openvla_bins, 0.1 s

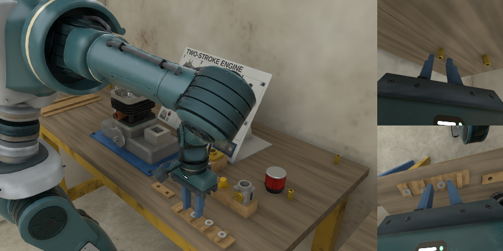R 10 203 854, 0 88 47, -69 -34 64, 31. L -262 -209 1610, 17 58 80, -94 -15 30, 29. Base. Camera 619, 0 -89 -46

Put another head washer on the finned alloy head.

128 130 130 128 128 128 72 128 128 128 128 128 128 66 128 128 128
